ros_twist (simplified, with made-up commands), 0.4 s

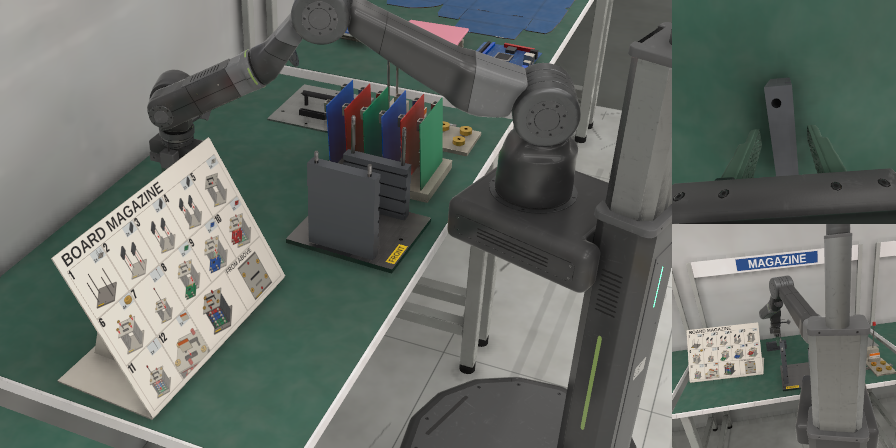R 668 354 852, 0 0 -100, -96 -28 0, 50. Base. Camera -678 1440 1906, 54 -63 -55, -76 -65 0

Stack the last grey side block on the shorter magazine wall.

twist: {linear: {x: -0.001, y: -0.001, z: -0.008}, angular: {x: 0.00, y: 0.00, z: 0.00}}
gripper: {position: 0.010}
cmd_vel: {linear: {x: 0.000, y: 0.000}, angular: {z: 0.000}}
